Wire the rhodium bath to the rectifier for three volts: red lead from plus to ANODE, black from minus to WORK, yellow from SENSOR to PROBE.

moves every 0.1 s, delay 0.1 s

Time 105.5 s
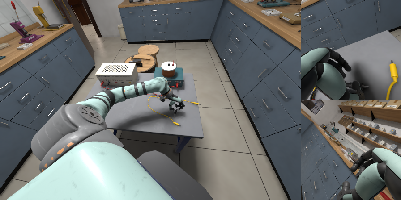C553 R641599256533579553556439556013t514521591i514558592m506536562e580614165 L532638333497592460400495495014t514479591i514442591m505464563e440595328 E540547

L506500514496525499500
L507499513496525499500
L506499511497522499500
L504499508498517499500
L502499505499511500500
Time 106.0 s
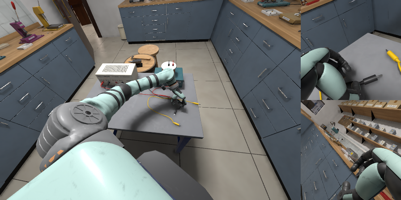C553 R641600256533579553556439556013t514521591i514558592m506536562e580614165 L534639341481589458409500541014t514479591i514442591m505464563e461591333 E540547

hold
L499498500
hold
hold
L497501495504500498500
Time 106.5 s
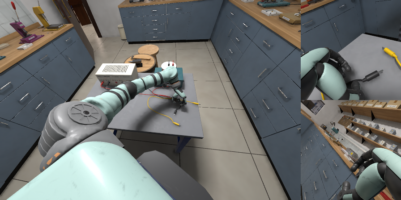C553 R641599256533578553556439556013t514521591i514558592m506536562e580614165 L535639342477588459413500550014t514479591i514442591m505464563e467590334 E540547

L495504491508500496500
L492508486511500494500
L491510483513500492500
L492510486510500493500
L495510491506500496500
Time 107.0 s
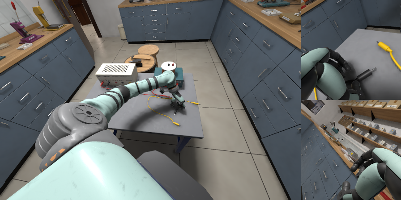C553 R641599256533578553556439556013t514521591i514558592m506536562e580614164 L533643337485595474413499550014t514479591i514442591m505464563e455594331 E540547

L497510495
L499508497
L499504499
hold
hold
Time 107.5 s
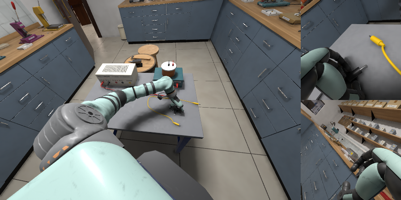C553 R641600256533579553556439556013t514521591i514558592m506536562e580614165 L531648335488597479413500550014t514479591i514442591m505464563e452598328 E540547

Lt500497500i500502500
Lt500495500i500505500
hold
Li500505500
Li500505500
Lt500499500
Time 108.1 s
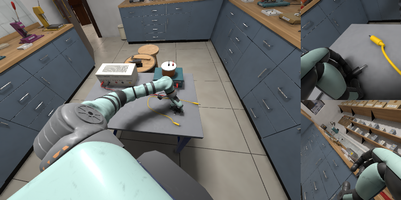C553 R641599256533579553556439556013t514521591i514558592m506536562e580614165 L531648335488597479413500550007t514475591i515446591m505464563e452598328 E540547

Lt500498500i500505500
Lt500497500i500505500
hold
Lt501498498i501503498
Lt501490494i502509493m500500498
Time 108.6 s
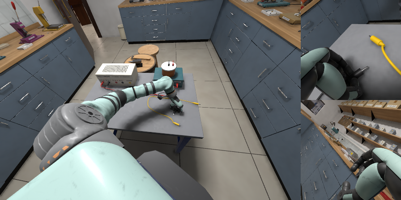C553 R641599256533578553556439556013t514521591i514558592m506536562e580614165 L531648335488597479413500550003t514473591i515452592m506464563e452598329 E540547

Lt502484490i503515489m500500497
L499497499t502483490i504516489
L500491499t502482490i504517489m500500497
L500484500501498500500m500500497
L499478500501491501500i504517488
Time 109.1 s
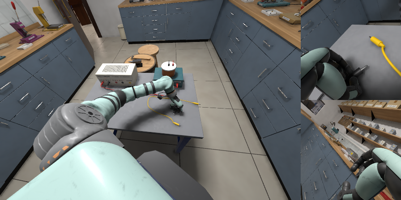C553 R641599256533579553556439556013t514521591i514558592m506536562e580614165 L531646335488597479413500550000t515471590i515453591m506464559e452597329 E540547

L499475499501483503500m500500497
L498477501500477504500
L498482504500474504500
L498487506499473504500m500500498e487496500
L497491507498473504500
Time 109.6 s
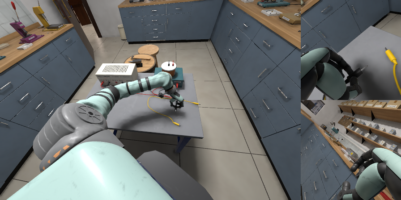C553 R641599256533578553556439556013t514521591i514558592m506536562e580614165 L531635336490597477402494518000t515471590i515453592m506464556e444592331 E540547

L497494507497473505500
L497495508497473505500m500499499
L496497508498473504500
L496498509498473504500
L496498509497473505500
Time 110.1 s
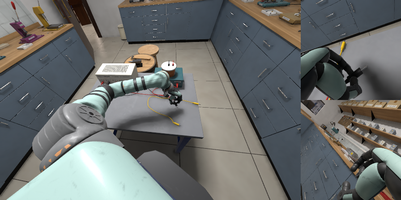C553 R641599256533578553556439556013t514521591i514558592m506536562e580614165 L530632340495595469407485467001t515471590i515453592m506463554e438589331 E540547

L496498509497473505500e500500500
L496498508497473504500e501502499
L496499508497473504500
L496499509496473503500
L496499509496473503500
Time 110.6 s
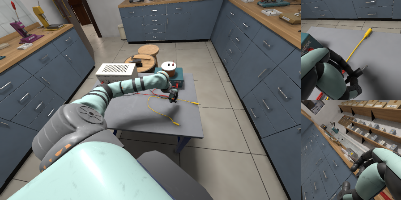C553 R641599256533579553556439556013t514521591i514558592m506536562e580614165 L528632345505593463437474427001t515471590i515453592m506463553e437589332 E540547

L496499509496473503500
L496499508496472502500
L496498508496472501500
L496498508496473501500
L496499508496473500500
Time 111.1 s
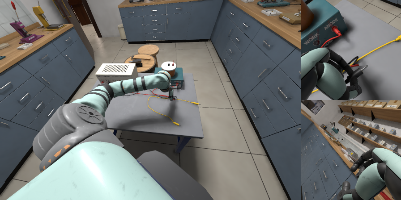C553 R641599256533579553556439556013t514521591i514558592m506536562e580614165 L527632351522590462483465408001t515471590i515453592m506463553e439588332 E540547

L496499508495473500500
L495499508495473499500
L495499508496473499500
L496499508496473498500
L496499507495473497500
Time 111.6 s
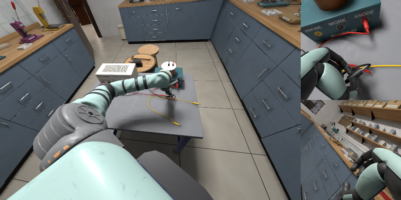C553 R641599256533579553556439556013t514521591i514558592m506536562e580614165 L525632356541586471530457415001t515471590i515453592m506463553e441588333 E540547

L496499507495473497500
L497498507496474497500e507510496
L500497506498479497500e521543473
L500498505498482498500e541570447
L496501505498482499500e553563439
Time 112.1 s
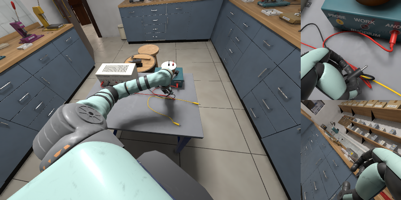C553 R641599256533579553556439556013t514521591i514558592m506536562e580614165 L525632360557581487562448441001t515471590i515453592m506463553e445597328 E540547

L495503506497479499500i504518487m500499499e560543444
L496503507497475498500e562524452
L496506508496474498500e554509465
L497507511496474498500e544498478
L499511512498481499500e524496493
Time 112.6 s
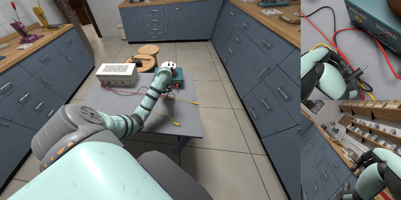C553 R641599256533579553556439556013t514521591i514558592m506536562e580614165 L523633366562578506577441475002t515471590i516453592m506462553e475617302 E540547

L501514513500492500500
L500510511
L499503505501499500500
hold
hold
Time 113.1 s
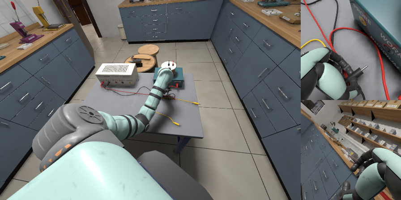C553 R641599256533579553556439556013t514521591i514558592m506536562e580614164 L523639371561578515579440490002t515471590i516453592m506462553e480615302 E540547

L499498499
hold
hold
hold
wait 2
L499493507500501500500
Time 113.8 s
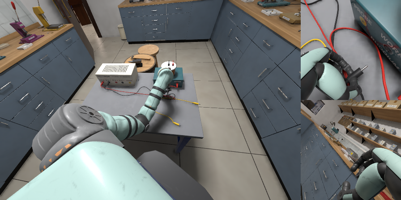C553 R641599256533578553556439556013t514521591i514558592m506536562e580614165 L523639372561578515579440490002t515471590i516453592m506462553e480616302 E540547

L499489514500502500500
L499491517500502500500
L500495518
L500501513
L500506507
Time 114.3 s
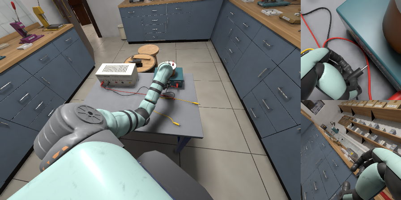C553 R641599256533579553556439556013t514521591i514558592m506536562e580614165 L523636379561578513579440488002t515471590i516453592m506462553e480612308 E540547

L500505504
L500502504
L500500506
L500499507
L500498507499499500500
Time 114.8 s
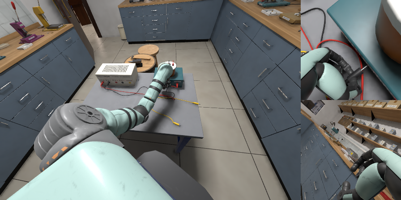C553 R641599256533578553556439556013t514521591i514558592m506536562e580614165 L524639383561578513579440488002t515471590i516453592m506462553e479610311 E540547

L501498507499498500500t502483490i504518485
L501497509499497500500
L501497509498497500500
L500498510e506491507
L501498511e506492506
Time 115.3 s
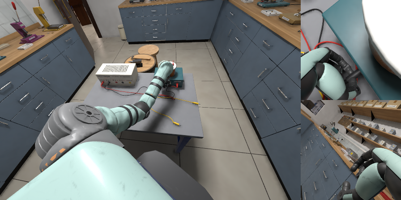C553 R641599256533578553556439556013t514521591i514558592m506536562e580615166 L524639387561578513580440493001t513471590i515453592m506462553e481607316 E540547

L501498509t505483489i504518487e503494505
Le501497503
hold
hold
L499498503501501500500
L499498500502503499500
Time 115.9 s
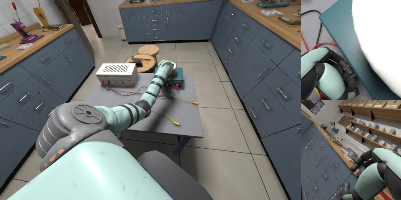C553 R641599257533578553556439556013t514521591i514558592m506536562e581615166 L524639388560578514580440493001t511470590i515452592m506462553e483606317 E540547

L499498498502503499500
L498498497502503500500
hold
L499498498
hold
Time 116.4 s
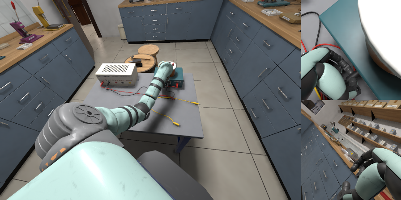C553 R641599256533579553556439556013t514521591i514558592m506536562e580614165 L524639386561578514579440488002t514471590i515453592m506462553e481608313 E540547

hold
Lt502486492i503514491
Lt500495498i501505498
Lt500501500i500499500
Lt500501500
Lt501502500i500498500
Lt500502500i499498500
Lt500506500i499493499m500501501
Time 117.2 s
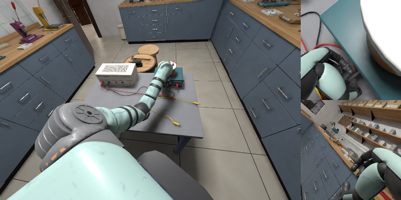C553 R641599256533578553556439556013t514521591i514558592m506536562e580614165 L524639386561578514579440488005t514473590i515451593m506462553e481608313 E540547

Lt499509501i498490499m500501505
Lt500506501i499493499m500502506
Lt500502500m500501506
L498497499m500500505
L493491498t500499499m500500504
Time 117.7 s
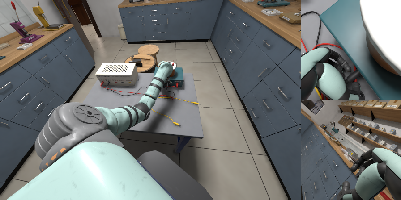C553 R641599256533578553556439556013t514521591i514558592m506536562e580614165 L524639386561578514579440488015t514480591i514442591m506464559e481608313 E540547

L488483496t500499500
L486476488500501500500
L485472479501503500500
L489478470504512503500
L494487465506521505500e493516477
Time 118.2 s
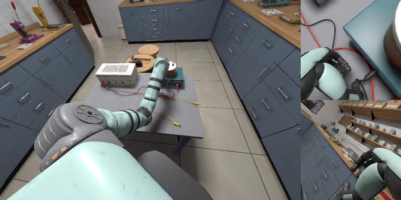C553 R641599256533579553556439556013t514521591i514558592m506536562e580614164 L517628379562578512578440483014t514479591i514442591m506464562e483610308 E540547

L498495467507525506500e482516480
L500499469508527506500e476515484
L501501470508527506500
L501502471508527505500
L502502471508527504500e460508495
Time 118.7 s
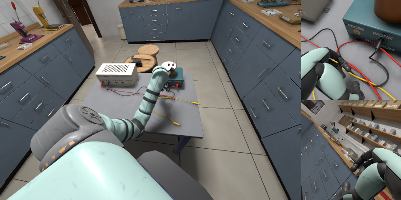C553 R641599256533579553556439556013t514521591i514558592m506536562e580614165 L517627362554584497566455440014t514479591i514442591m506464562e474619297 E540547

L501502470509527503500e455505499
L500502469509527501500e455503499
L501502469508527500500e457500499
L501502470509527500500
L501502470509528498500
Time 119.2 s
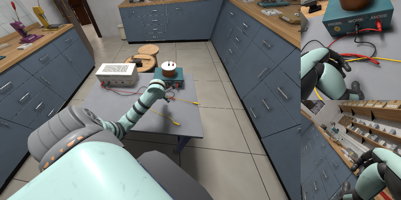C553 R641599256533578553556439556013t514521591i514558592m506536562e580615165 L518629345546588488529472409014t514479591i514442591m506464562e451622295 E540547

L501503469509528497500
L501502470509527496500
L501502470508527495500
L501503470508527495500
L502506470509526495500
